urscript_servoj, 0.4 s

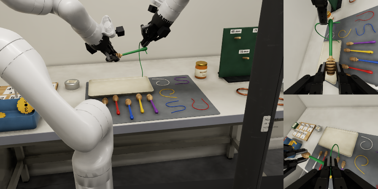R joints 11 44 -57 68 46 46 137, 613 147 1066, 40 49 -77, 46 -84 -29, 1. L joints -67 48 -93 115 65 29 31, 574 279 1028, 61 -41 -67, -79 -24 -57, 24. Camera -489 247 1348, 90 -6 -42, -8 -100 -1
servoj([0.1871, 0.7739, -0.9885, 1.1926, 0.7960, 0.8047, 2.3943]) # right
rq_move(251) # right
servoj([-1.1764, 0.8355, -1.6156, 2.0126, 1.1299, 0.5015, 0.5401]) # left
rq_move(183) # left

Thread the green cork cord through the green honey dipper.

rq_move(164) # right
rq_move(255) # left
